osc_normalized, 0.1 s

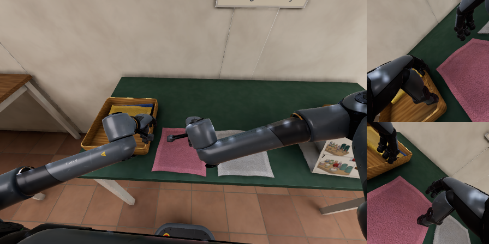R 485 0 115, 8 1 -100, 99 8 8, 67, tips 16 5 124, 27 88 125, 6 88 125, -16 89 121. L 485 178 115, 6 -1 -100, -99 13 -6, 67, tips 16 -5 124, 27 -88 124, 6 -89 124, -16 -89 121. Base. Head 4 50. Camera 127 5 629, 64 5 -77, 7 -100 0

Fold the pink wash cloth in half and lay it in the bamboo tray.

[-0.006, -0.058, -0.039, -0.003, 0.008, -0.002, -0.39, 0.000, 0.000, 0.000, 0.000, 0.000, 0.000, 0.000, 0.000, 0.000, 0.000, 0.000, 0.000, -0.003, -0.056, -0.041, 0.007, 0.011, -0.006, -0.41, 0.000, 0.000, 0.000, 0.000, 0.000, 0.000, 0.000, 0.000, 0.000, 0.000, 0.000, 0.000, 0.000, 0.000, 0.000, 0.000, 0.000]
